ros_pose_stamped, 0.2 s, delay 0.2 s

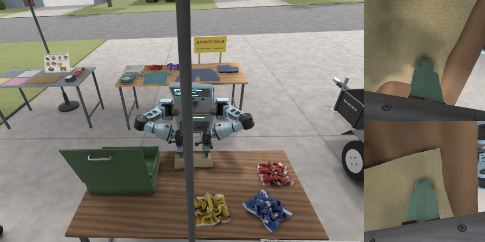R 389 -114 13, 0 0 -100, -100 -1 0, 0. L 384 99 14, 1 1 -100, -100 1 -1, 0. Base. Camera 1729 16 1265, -83 -6 -56, -5 100 -5
right_pose: {position: {x: 0.3891, y: -0.1140, z: 0.0135}, orientation: {x: -0.711, y: 0.703, z: 0.001, w: 0.001}}
right_gripper: {position: 0.0000}
left_pose: {position: {x: 0.3838, y: 0.0988, z: 0.0135}, orientation: {x: -0.705, y: 0.709, z: -0.001, w: 0.007}}
left_gripper: {position: 0.0000}
base: {forward: 0.0000, left: 0.0000, turn_left: 0.000}

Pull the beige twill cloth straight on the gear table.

right_pose: {position: {x: 0.3748, y: -0.1147, z: 0.0115}, orientation: {x: -0.711, y: 0.704, z: 0.002, w: -0.001}}
left_pose: {position: {x: 0.3718, y: 0.0990, z: 0.0115}, orientation: {x: -0.705, y: 0.709, z: 0.000, w: 0.006}}
left_gripper: {position: 0.0007}
